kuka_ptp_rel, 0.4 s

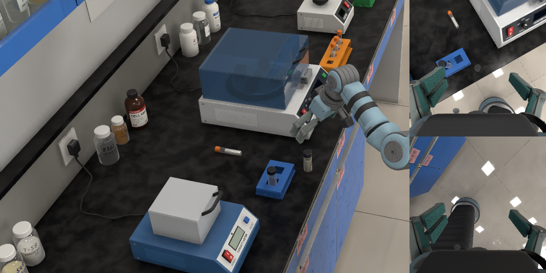R joints 68 0 46 0 -114 0, 552 -212 277, 0 0 -100, 0 -100 0, 120. L joints 28 29 86 22 -86 13, 514 409 176, 45 13 -88, 28 -96 0, 120. Torso joints 502. Camera -807 1111 1329, 76 -22 -61, -37 -92 -12

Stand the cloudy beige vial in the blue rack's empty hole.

R: PTP_REL {A1 0.16, A2 -0.14, A3 -0.06, A4 -0.11, A5 -0.10, A6 0.09}
L: PTP_REL {A1 0.11, A2 0.19, A3 -0.09, A4 0.23, A5 -0.03, A6 -0.05}
SET_torso({t1 -20.4})
